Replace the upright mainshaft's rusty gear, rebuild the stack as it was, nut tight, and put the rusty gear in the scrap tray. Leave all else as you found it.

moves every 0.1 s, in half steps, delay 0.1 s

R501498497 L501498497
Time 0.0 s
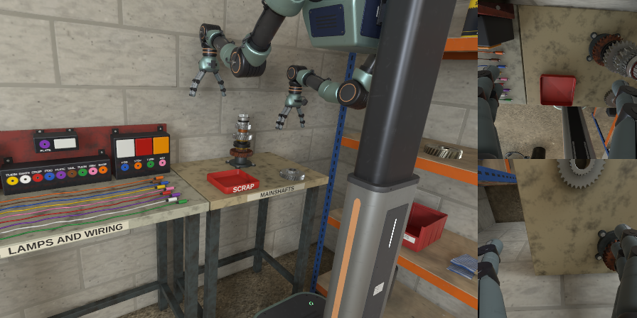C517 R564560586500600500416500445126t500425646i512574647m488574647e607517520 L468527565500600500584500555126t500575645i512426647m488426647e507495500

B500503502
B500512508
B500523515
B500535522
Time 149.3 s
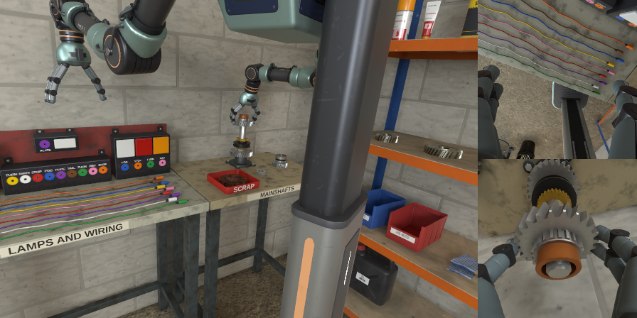C517 R508559588484594529408497462084t500448646i512549646m488549647e578500518 L384527465500600500560500580126t500575645i512426647m488426647e442495417

R502520495
R500530496
R500538496
R500536496
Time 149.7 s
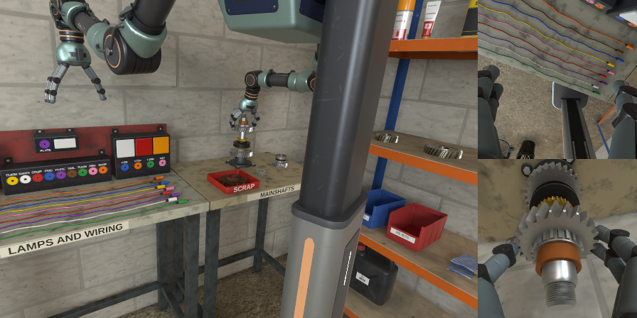C517 R508567588484594529408496462084t500448646i512549646m488549647e576503516 L384527465500600500560500580126t500575645i512426647m488426647e442495417

R502528495
R502518495
R502516495t500522499i500482499m500483499
R500506496t500507500i500494500m500494500
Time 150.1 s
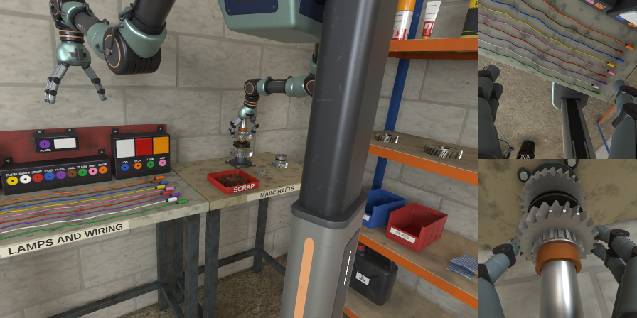C517 R508574588484594529408496462084t500448646i512549646m488549647e572506514 L384527465500600500560500580126t500575645i512426647m488426647e442495417

R502498495t500499500i500501500m500501500
Rt500498500i500502500m500502500
R503500496t500498500i500504500m500504500
Rt500497500i500504500m500504500
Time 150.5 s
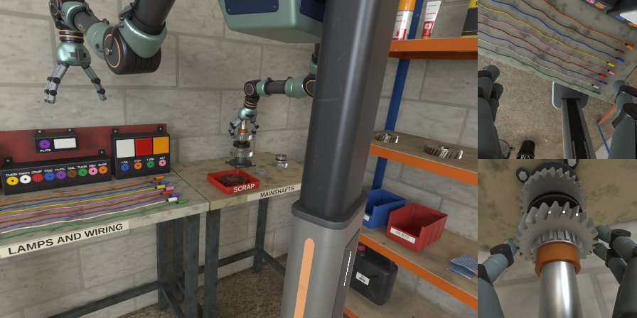C517 R508575588484594530408496462088t500445645i512551646m488551647e572506513 L384527465500600500560500580126t500575645i512426647m488426647e442495417

Rt500494500i500507500m500507500
Rt500496500i500505500m500504500
Rm500503500
hold
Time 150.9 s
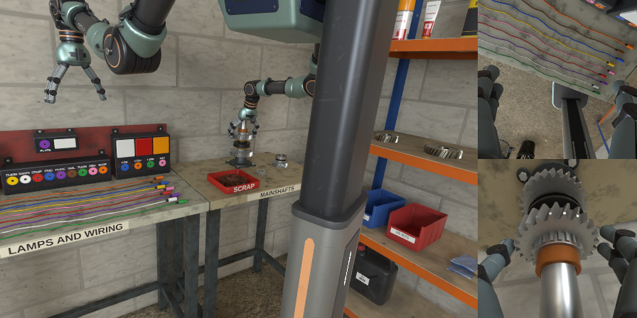C517 R508575588484594530408497462099t500441646i512557646m488557647e572506513 L384527465500600500560500580126t500575645i512426647m488426647e442495417

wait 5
R499498498
hold
hold
hold
R504478491
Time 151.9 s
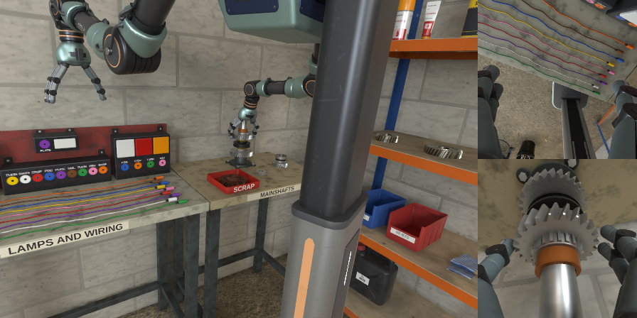C517 R508575588484594530408497462099t500441646i512557646m488557647e571506513 L384527465500600500560500580126t500575645i512426647m488426647e442495417

R510458481500502500500
R522436470500504500500
R535426459500510500500
R548432454500518500500
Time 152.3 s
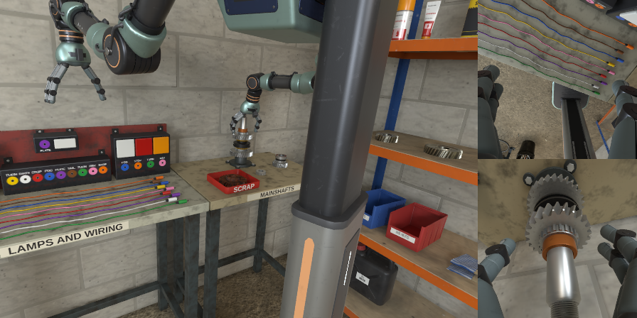C517 R510568584485594530407496463099t500441646i512557646m488557647e579503514 L384527465500600500560500580126t500575645i512426647m488426647e442495417

R553450456498526501500t500507500i500495500m500497499
R557470463497534499500
R556488470497536499500i500494500m500496500
R554502478497536499500m500496500
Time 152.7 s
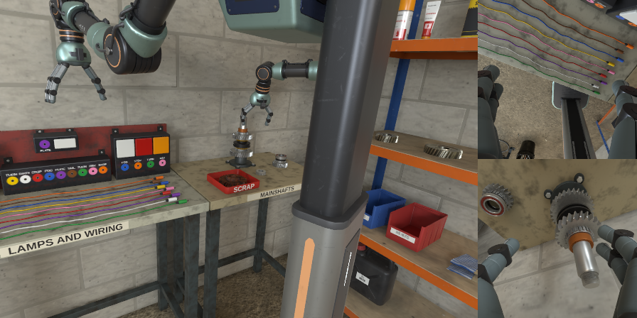C517 R523557575492594532401497485090t500446646i512553646m488554646e595491518 L384527465500600500560500580126t500575645i512426647m488426647e442495417

R552508486498538501500
R550514491498538501500t500501500
R548520497498536501500t500503500i500495500m500495500
R548528504497538499500t500501500i500499500m500499500
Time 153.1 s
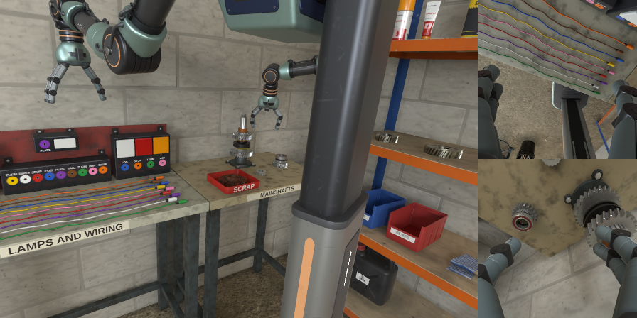C517 R534560573500595532401496512086t500448646i512551646m488551646e602483519 L384527465500600500560500580126t500575645i512426647m488426647e442495417

R544534510499538498500t500504500i500496500m500496500
R541542517500538500500t500499500i500502500m500501500
R536548521500536500500
R535554527498536501500m500502500
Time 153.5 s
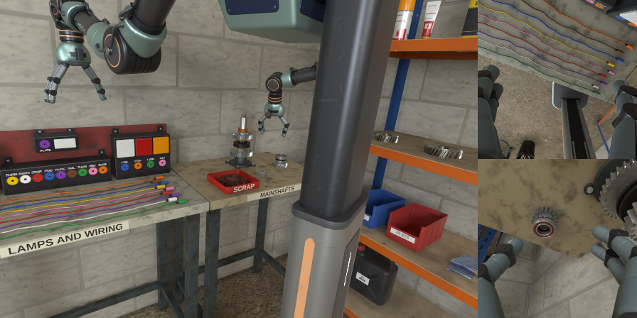C517 R543569576509595529408496540082t500450646i512549646m488549647e601486517 L384527465500600500560500580126t500575645i512426647m488426647e442495417

R536562533498536501500
R535572536500532500500
R530572534502524499500
R522560524503514501500
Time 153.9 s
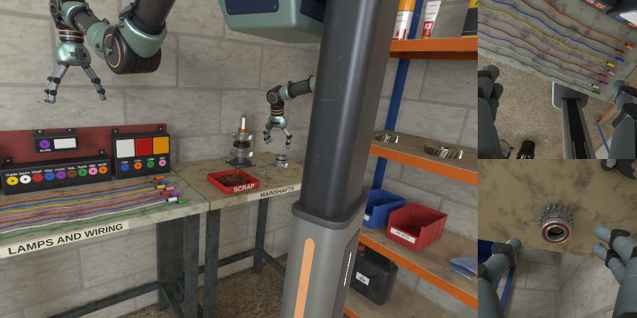C517 R550581583515596525420497560085t500448646i512550646m488550647e592496513 L384527465500600500560500580126t500575645i512426647m488426647e442495417

R512538514
R507518505500500500500
R502504499500500500500
hold
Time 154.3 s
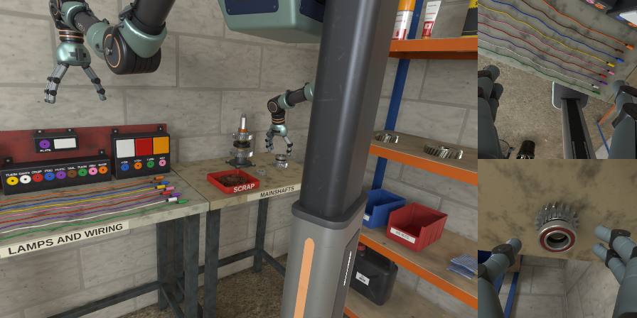C517 R553591587516596524424497565085t500448646i512550646m488550647e585501513 L384527465500600500560500580126t500575645i512426647m488426647e442495417

hold
R504510503
R506528506
R509544509
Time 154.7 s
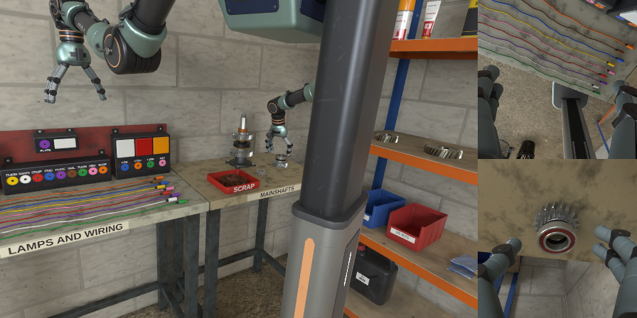C517 R554594587516596524424496565085t500448646i512550646m488550647e584502513 L384527465500600500560500580126t500575645i512426647m488426647e442495417

R510550510
R510548510
R508538507t500506500i500495500m500496500
R506526503t500513500i500488500m500488500
